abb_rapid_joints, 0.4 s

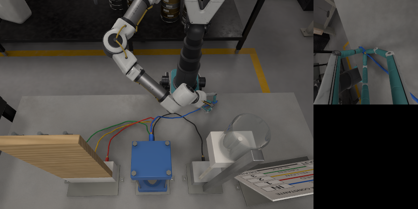R joints 75 34 -108 88 -57 48 -85, 417 80 792, -31 60 -74, 34 -66 -67, 10, tips 0 -18 200, 8 1 198, -8 1 198. Torso joints 355. Base. Camera 980 -196 1738, -50 -2 -87, -4 100 0
MoveAbsJ [75.0,33.6,-108.0,88.4,-56.5,47.9,-85.4], vmax, fine, tool0;
g_MoveTo 9.8;
Set_thumb [0.0,-17.7,200.1];
Set_index [7.8,1.4,198.3];
Set_middle [-8.1,1.4,198.3];
Set_torso [355.0];
Set_base [0.0,0.0,0.0];

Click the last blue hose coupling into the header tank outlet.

MoveAbsJ [76.2,33.9,-108.4,89.4,-56.1,47.9,-84.8], vmax, fine, tool0;
g_MoveTo 9.4;
Set_thumb [0.0,-16.4,199.2];
Set_index [-8.3,-1.3,192.6];
Set_middle [8.7,-1.3,192.6];
Set_base [0.1,0.0,0.0];
